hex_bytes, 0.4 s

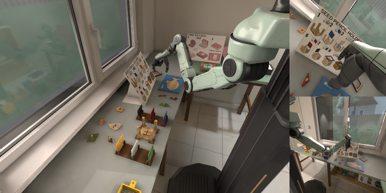R 112 569 1139, 0 100 0, -96 0 29, 52, tips 20 6 149, 20 103 150, 8 52 90, -13 48 80. Base. Camera 779, -1 59 81, 100 2 0

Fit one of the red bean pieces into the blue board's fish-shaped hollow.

8B375595B7FC7FD84BC087FF8A580180074E800800800800800800800800800800
